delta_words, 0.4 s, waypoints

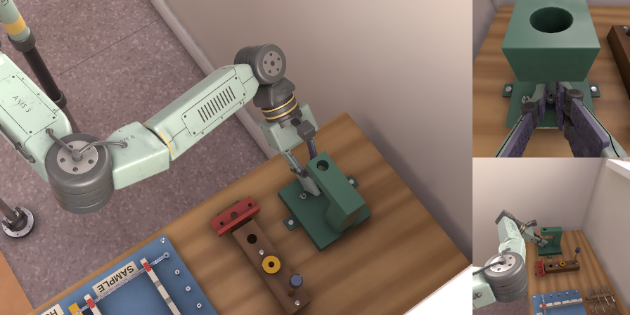R 151 1163 424, 43 65 -63, -83 0 -56, 12. Camera 1218, 0 93 38, 100 0 0

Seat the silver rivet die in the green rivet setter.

R down 1 tipaway 0 open 15
